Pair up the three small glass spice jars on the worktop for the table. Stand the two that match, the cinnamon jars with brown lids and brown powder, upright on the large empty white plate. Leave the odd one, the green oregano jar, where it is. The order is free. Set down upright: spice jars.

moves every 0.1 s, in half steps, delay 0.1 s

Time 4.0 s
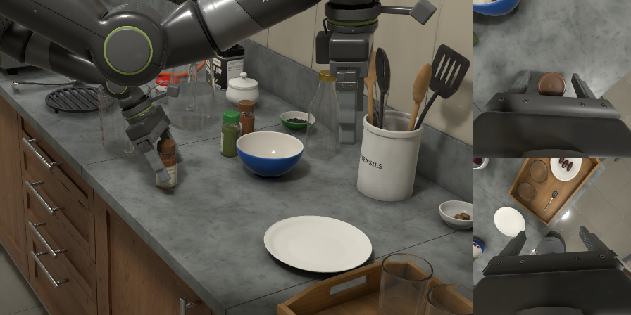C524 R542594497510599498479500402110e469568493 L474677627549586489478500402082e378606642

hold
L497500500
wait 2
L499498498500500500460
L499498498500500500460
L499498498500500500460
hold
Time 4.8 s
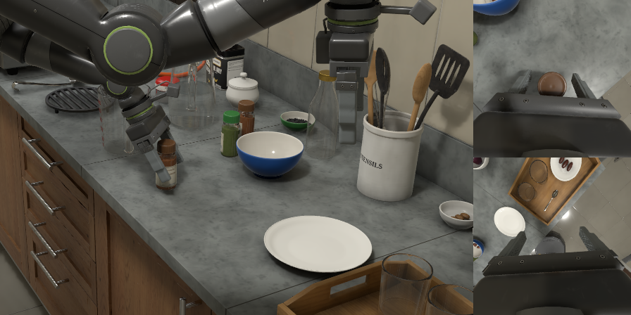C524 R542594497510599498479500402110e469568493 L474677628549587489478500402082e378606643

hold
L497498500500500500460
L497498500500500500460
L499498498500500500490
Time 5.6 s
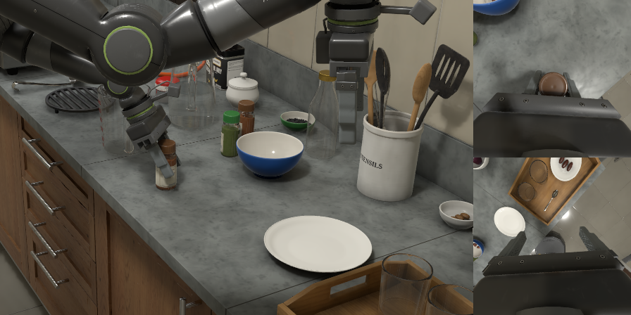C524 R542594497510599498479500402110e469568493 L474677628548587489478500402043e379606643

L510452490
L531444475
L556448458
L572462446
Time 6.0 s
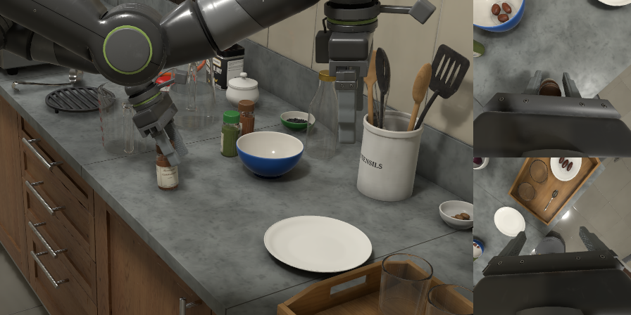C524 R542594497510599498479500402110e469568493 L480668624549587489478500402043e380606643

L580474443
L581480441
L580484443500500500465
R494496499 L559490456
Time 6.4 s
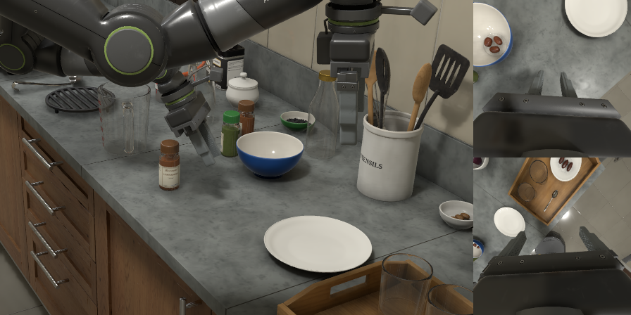C524 R543594497510599498479500402110e469568493 L498662611548587489478500402033e396614633

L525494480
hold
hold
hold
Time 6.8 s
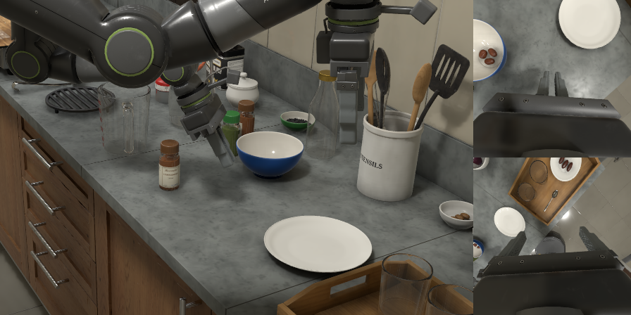C524 R542594497510599498479500402110e469568493 L503662607548587489478500402003e405616628

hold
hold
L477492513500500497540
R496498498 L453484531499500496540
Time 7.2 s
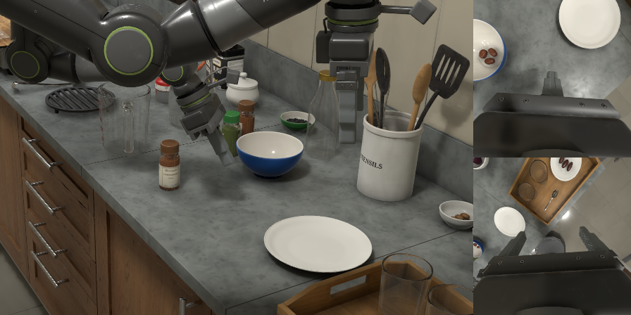C524 R542594497510600498479500402110e469568493 L503661607549587489478500402000e404616628

L435478546499500493540
L427474552498500491540
L430476547498500491540
L442480540499498493540
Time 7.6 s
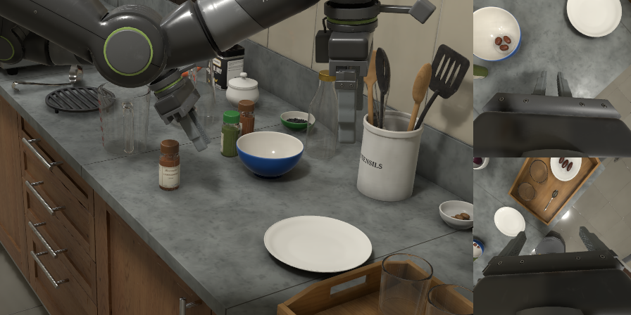C524 R542593497510599498479500402110e469568493 L489657618553584488478500402027e390611639

L457486529499498496540
L469490519498500497533
L485494510
hold
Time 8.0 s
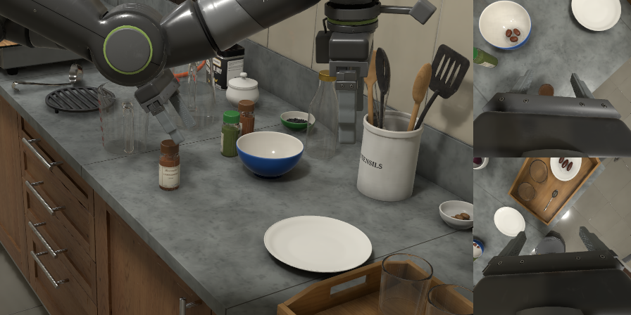C524 R542594497510600498479500402110e469568493 L480654624556582488479500402082e379603648

hold
hold
L485516507
L476536514
L480556510
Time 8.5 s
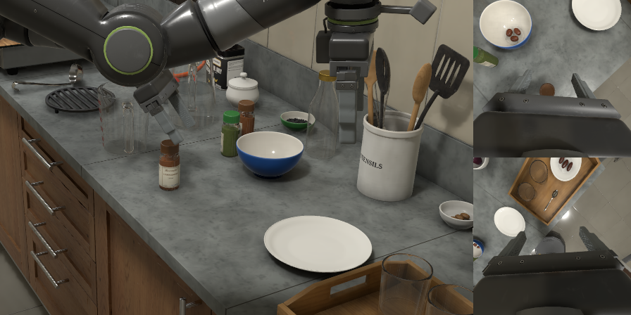C524 R542594497510599498479500402110e469568493 L480656625556582488479499402082e378602649

L491570505502500499500
L496568501
L497558500
L496544498
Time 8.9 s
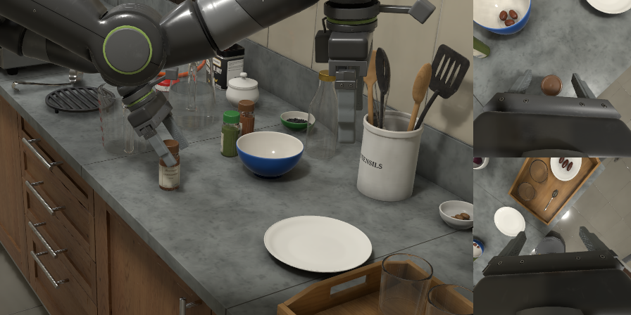C524 R542594497510599498479500402110e469568493 L477670627556582488479500402082e377604644

L496530498
L497514500
hold
hold
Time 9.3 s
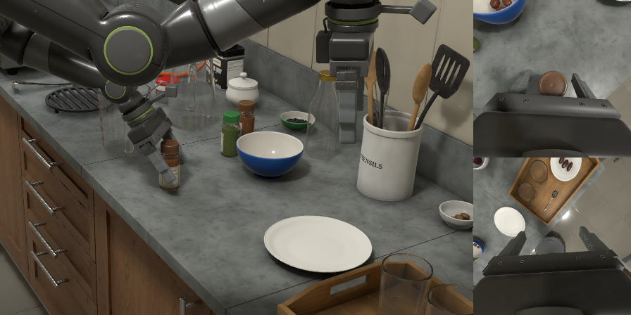C524 R542594497510599498479500402110e469568493 L477677627556582488479500402082e378606642

hold
L499498498500500500460
L499498498500500500460
L499498498500500500460
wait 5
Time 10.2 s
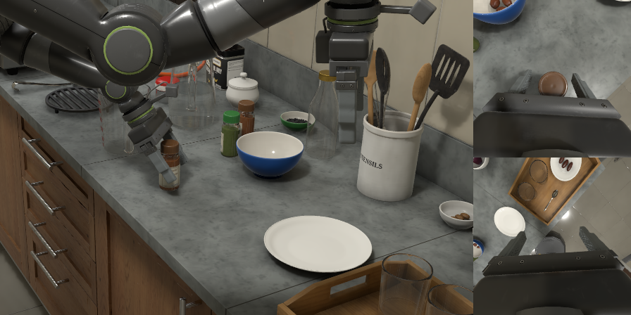C524 R542594497510599498479500402110e469568493 L477677627556582488479500402082e378606642

L497498500500500500460
L497498500500500500460
L496498498500500500460
L498498497500500500490
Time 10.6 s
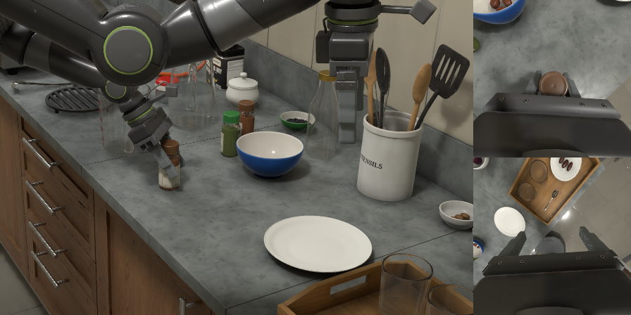C524 R542594497510599498479500402110e469568493 L477677627556582488479500402043e378606642

L499498498500500500490
L499498498500500500490
L502484496
L507460492
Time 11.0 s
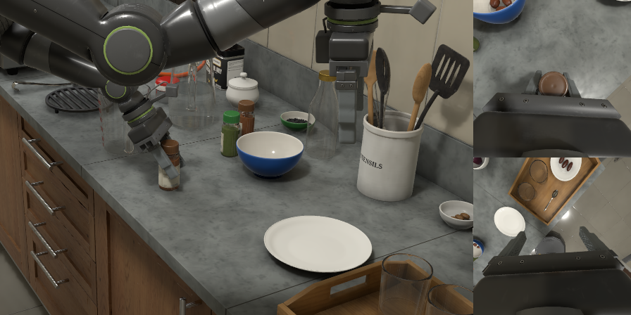C524 R542594497510599498479500402110e469568493 L477677627556582488479500402043e378606642

L522446483
L548446465
L567456450
L575468444
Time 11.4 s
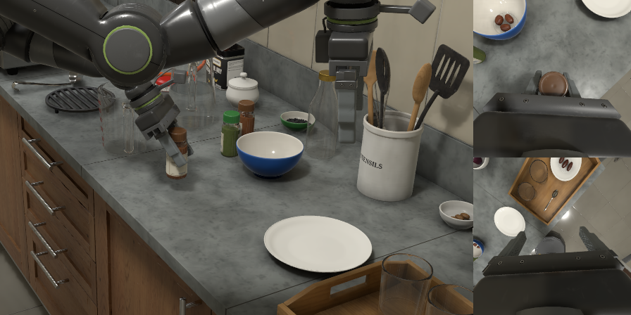C524 R542594497510599498479500402110e469568493 L483667623556582488479500402042e382607642

L580478443
L580482443
L580486443
L580490443
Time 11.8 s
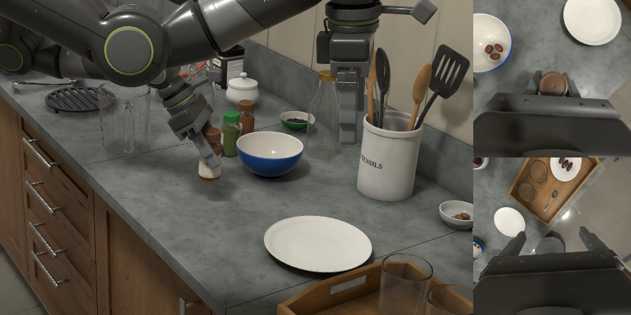C524 R543594497510599498479500402110e469568493 L501662610556582488479500402042e398615631

L578492441
L578492441
L580494443
L580496443
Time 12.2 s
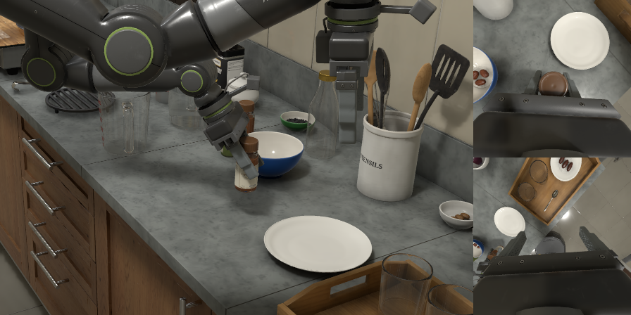C524 R542594497510599498479500402110e469568493 L519661597556582488479500402042e416618619

L580496443
L578496441
L577500442
L578502444
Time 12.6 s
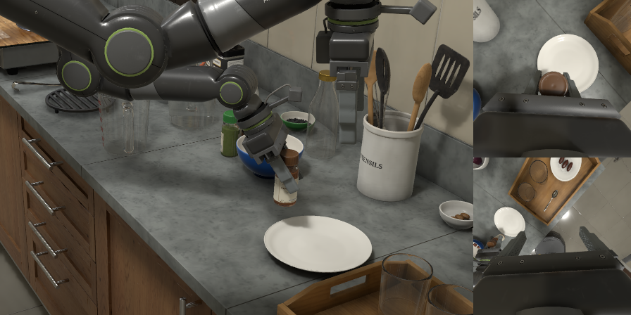C524 R542594497510599498479500402110e469568493 L537661584556582488479500402042e435615609

L573506448
L562510456
L544516468
L524520481
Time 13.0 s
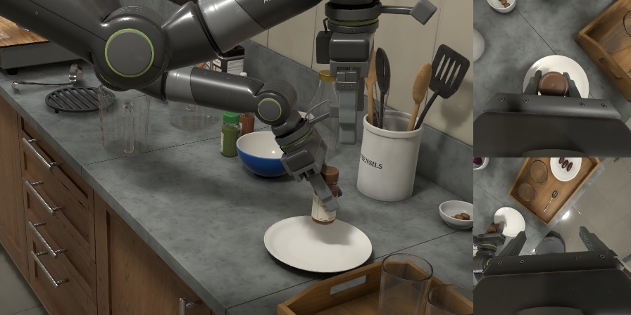C524 R542594497510599498479500402110e469568493 L554664572556582488479500402042e453608601

L507518492
hold
hold
hold
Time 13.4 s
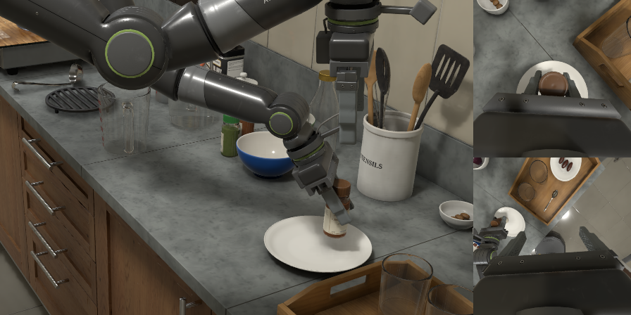C524 R542594497510599498479500402110e469568493 L558667569556582488479500402042e458605599

hold
hold
L497516500
L497534500
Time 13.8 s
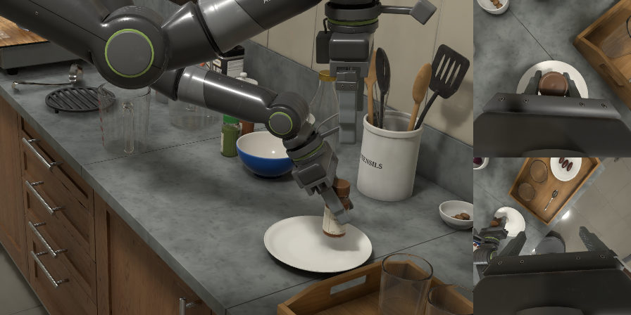C524 R542594497510599498479500402110e469568493 L558668569556582488479500402042e458605599

L497532500
L497522500
L496514501
L496508501
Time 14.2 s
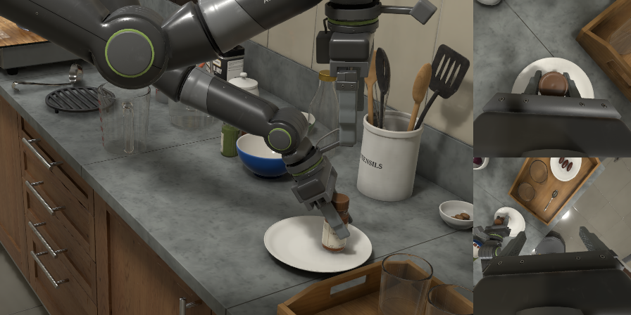C524 R542594497510599498479500402110e469568493 L558675569556582488479500402042e461603598

hold
hold
hold
hold
L497496500
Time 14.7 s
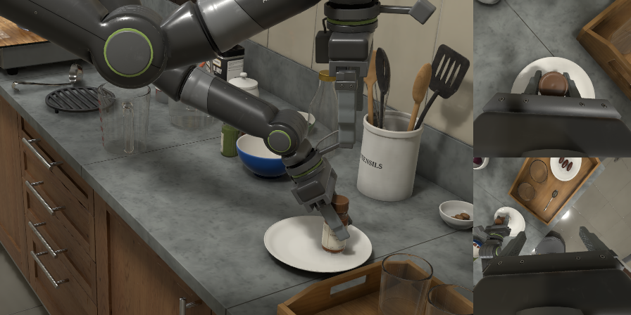C524 R542594497510599498479500402110e469568493 L558676569556582488479500402042e462602597

hold
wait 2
L496498501500500500539
hold
hold
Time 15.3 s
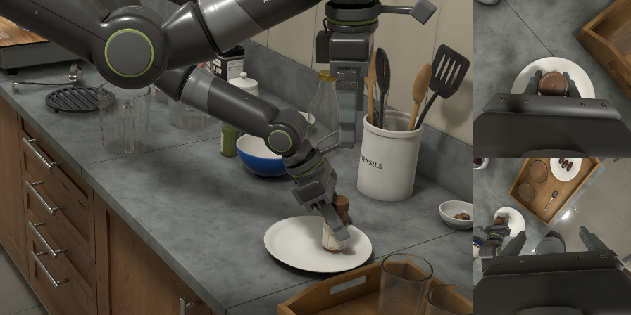C524 R542594497510599498479500402110e469568493 L558676569556582488479500402042e462602597

hold
L497496500
hold
L497494500
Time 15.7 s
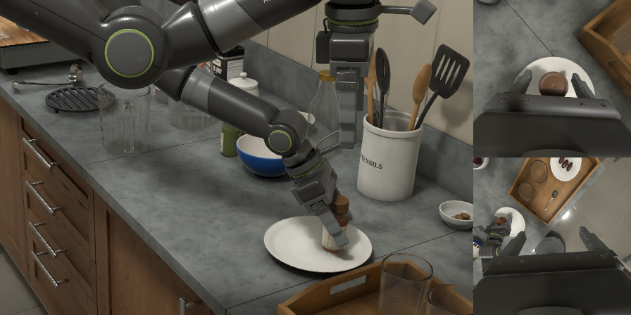C524 R542594497510599498479500402110e469568493 L558676569556582488479500402081e462602597

L496472501
L494444502
L492420506500498500500
L489406519500496500500
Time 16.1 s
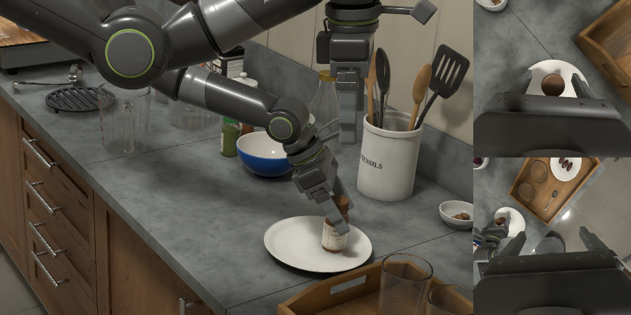C524 R542594497510600498479500402110e469568493 L557668570556582488479500402081e459604599

L480422549502490503500
L469454580502484506500
L464480600501480507500
L462494606500476510500
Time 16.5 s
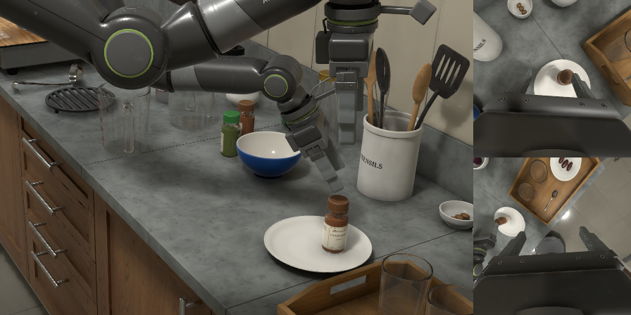C524 R542594497510600498479500402110e469568493 L553654583554584494488500401081e453609605

L460500608501474512500
L459502606500472513500
L457502605499470511500
L457500605499470511500
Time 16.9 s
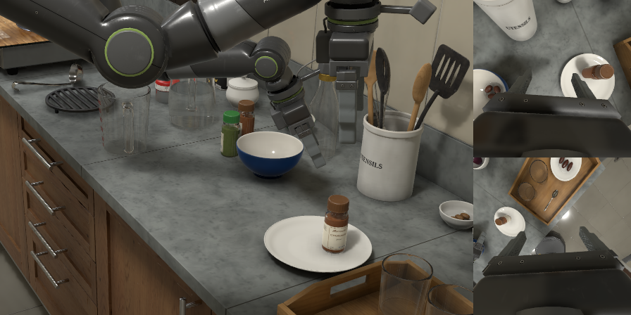C524 R542594497510599498479500402110e469568493 L545654607546589504509500400081e448611620

L459500603497470512500
L459500603497468512500
L458502602497468512500
L458500602495468514500
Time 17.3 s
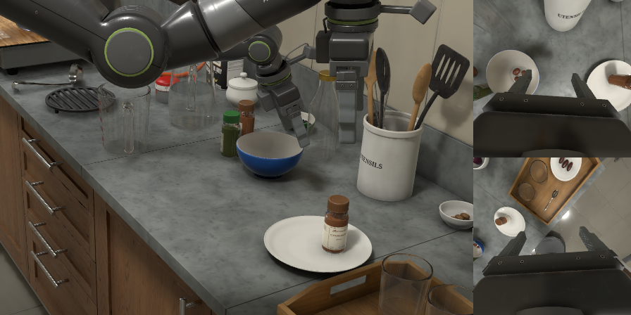C524 R542594497510599498479500402110e469568493 L536654630536592512532500405081e444608636

L455500601495468514500
L458500599494470512500
L457500600493472511500
L459498601493472508500
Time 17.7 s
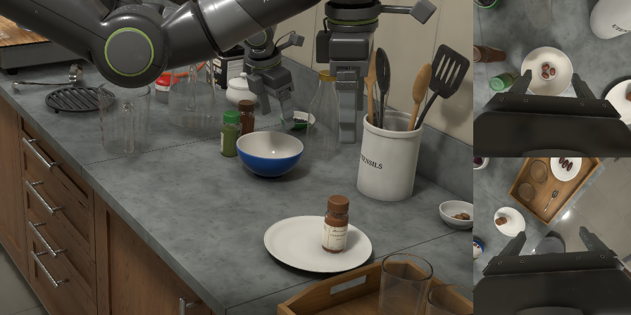C524 R542594497510599498479500402110e469568493 L528655653523596515554500416081e442602653

L458498599493474508500
L460498598493478508500
L462498591495482507500
L466498577498484504500
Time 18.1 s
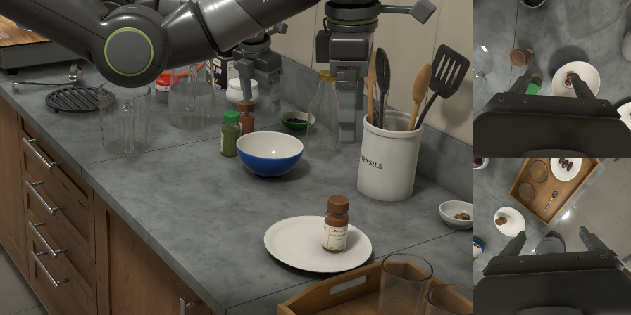C524 R542594497510599498479500402110e469568493 L519655676515598514569500427081e438592668

L473498559498488501500
L481498543498494501500
L487498523
L495496507500498500500
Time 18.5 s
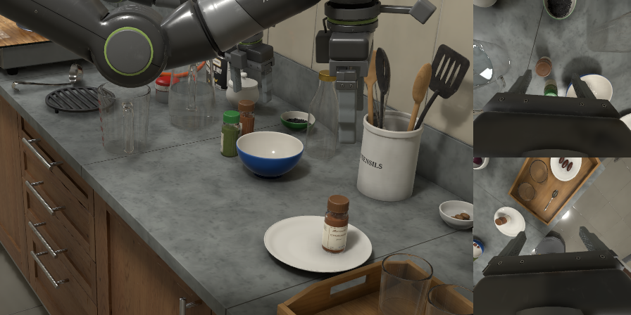C524 R542594497510599498479500402110e469568493 L515655689512598513574500433081e436586675

hold
hold
hold
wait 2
L495498497
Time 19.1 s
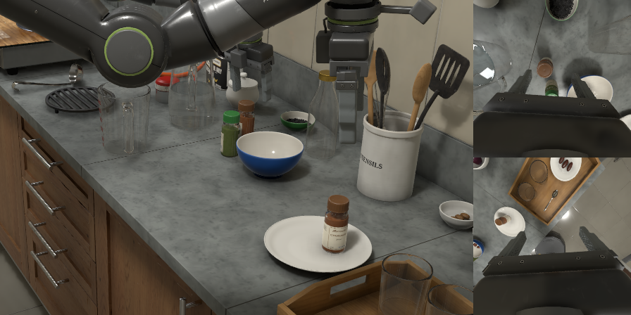C524 R542594497510599498479500402110e469568493 L515655689512598513574500433081e436586675

hold
hold
hold
L494514512
L489534524
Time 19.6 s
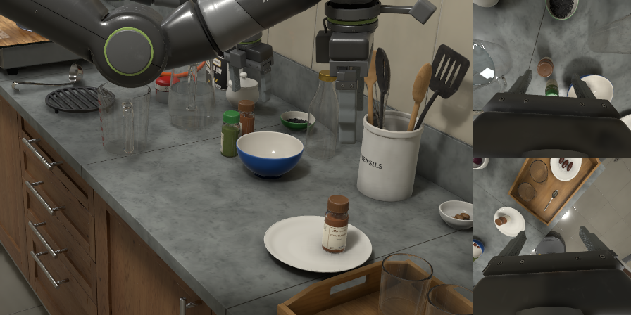C524 R542594497510599498479500402110e469568493 L514655689512598513574500433081e436586675

L489554521
L493568511
L496568501
L499556498
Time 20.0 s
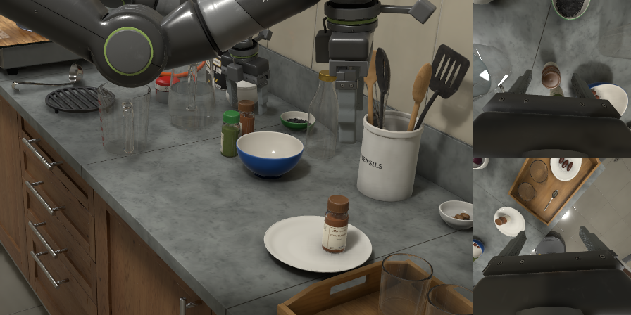C524 R542594497510599498479500402110e469568493 L513667693512599512574500433081e438590671

L499540498
L496528498
L496514498
hold
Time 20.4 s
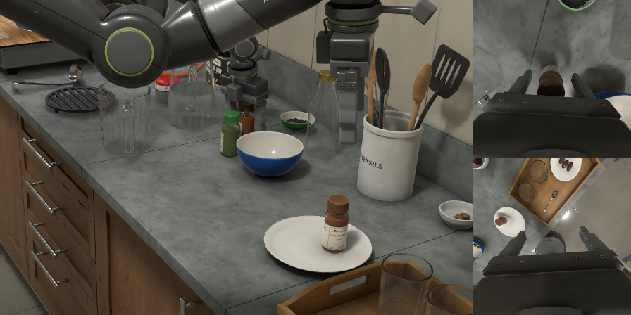C524 R542594497510599498479500402110e469568493 L513678693512598513574500433081e443593665

hold
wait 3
L497496500
L497494500
hold
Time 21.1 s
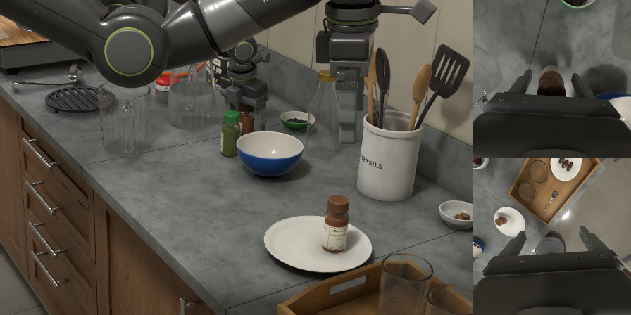C524 R542594497510599498479500402110e469568493 L513679693512598513574500433081e443593665

hold
hold
L497498500500500500460
L497498500500500500460
L498496497500500500460
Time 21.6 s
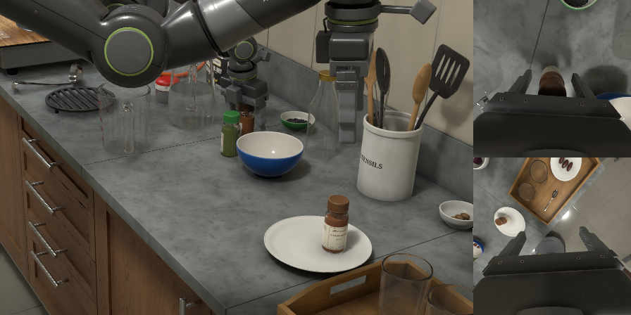C524 R542594497510599498479500402110e469568493 L513678693512598513574500433081e443593665

hold
L496496498500500500460
L496498498500500500460
L499498498500500500460
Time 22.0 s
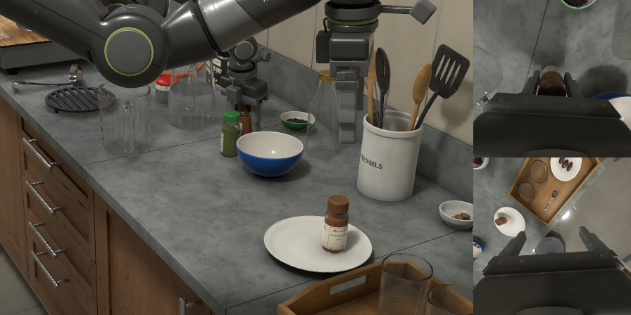C524 R542594497510599498479500402110e469568493 L513678693511599513574500433043e443593665

L499498498500500500490
L499498498502500499490
L498498497502500499490
L498482497
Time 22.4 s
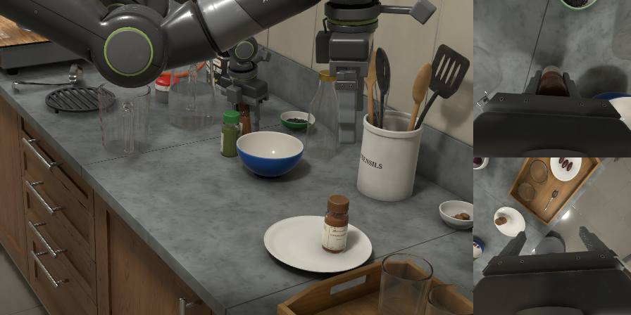C524 R542594497510599498479500402110e469568493 L513678693511598513574500433042e443593665

L498452497
L497422500500502500500
L496400498500506500500
L497392492500510500500
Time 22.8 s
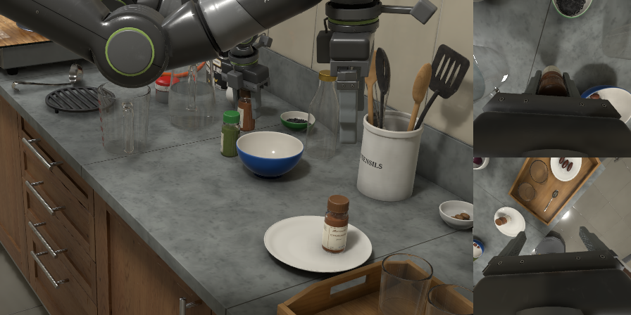C524 R542594497510599498479500402110e469568493 L513667693512598513574500432042e439590670

L499392486498512501500
L508412461498512501500
L516444426500512500500
L522476402500514500500
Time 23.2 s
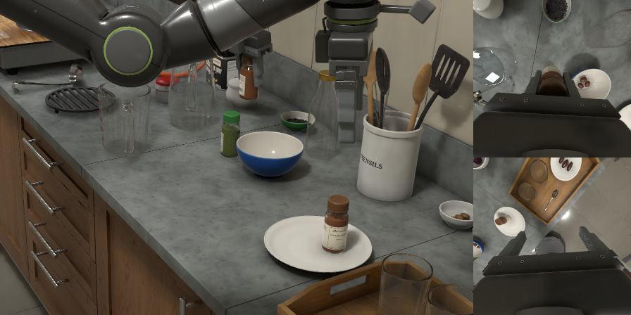C524 R542594497510599498479500402110e469568493 L514646687513598512567500426042e434581679

L523496393500516500500
L523506393499516498500
L521508394499516498500
L523508393500516500500
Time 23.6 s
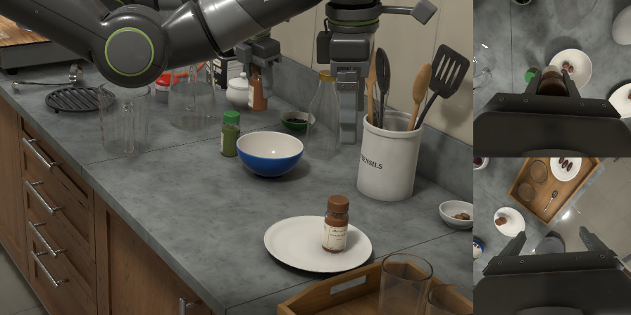C524 R543594497510599498479500402110e469568493 L520646664514598510558500419042e438590670

L523508393500516500500
L523508393500518500500
L521508394500518500500
L520508393500518500500
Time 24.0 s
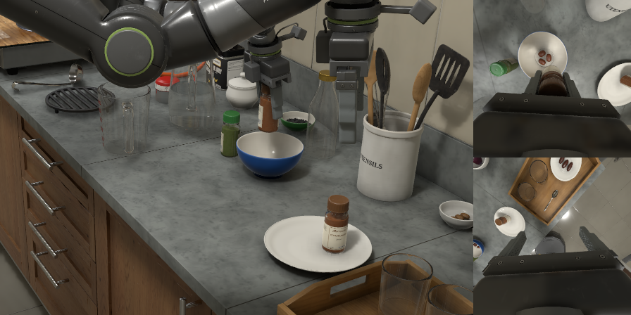C524 R542594497510599498479500402110e469568493 L525649640515598508547500412042e444601653

L521508394500518500500
L523506393499516498500
L521506394499516498500
L521508394500516500500
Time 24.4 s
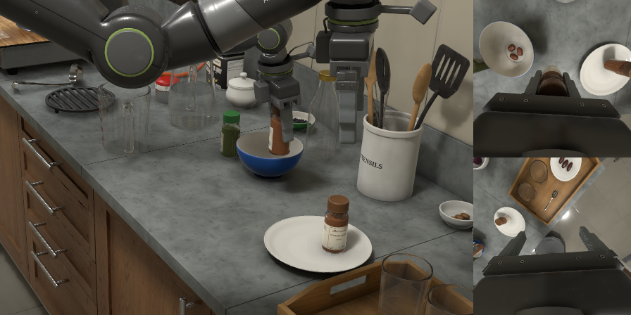C524 R542594497510599498479500402110e469568493 L530651616516598506535500406042e449607633

L521508394500516500500
L523508393500516500500
L521506394499514498500
L521510394499512498500
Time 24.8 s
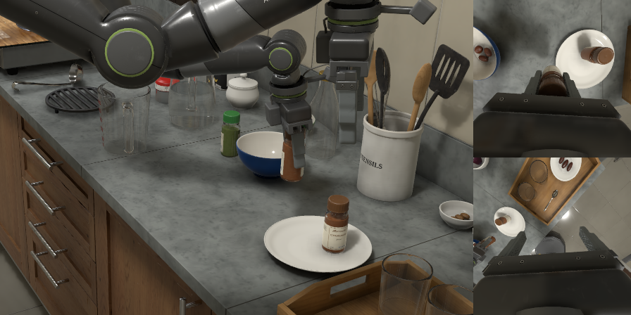C524 R542594497510599498479500402110e469568493 L535654593516599504523500403042e455608613

L520516396500512500500
L516528411500510500500
L512546435499506498500
L506552462499504498500
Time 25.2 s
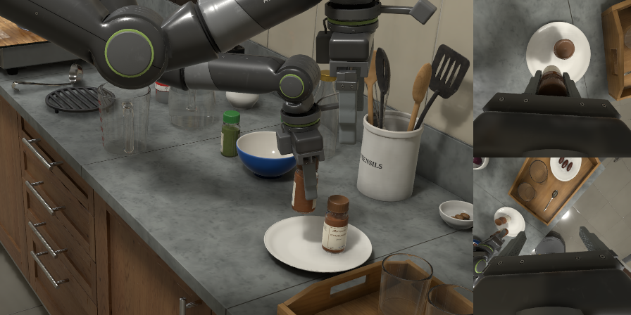C524 R542594497510599498479500402110e469568493 L539660572517599503515500401042e460603597

L500544487
L497528500
L497510502
hold
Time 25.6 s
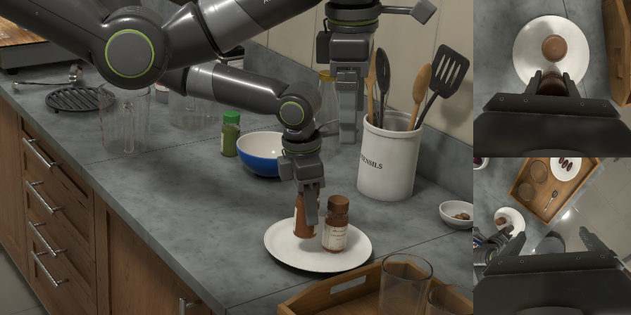C524 R542594497510599498479500402110e469568493 L540669568517599502514500401042e462601593

hold
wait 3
L497498502
hold
hold
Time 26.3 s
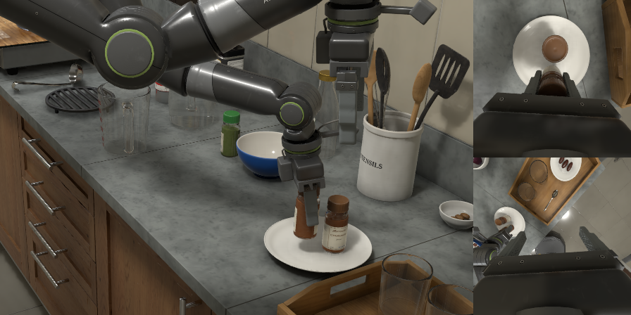C524 R542594497510599498479500402110e469568493 L540669569517599502514500401042e463601593

hold
L496516498
L497532500
L497530500
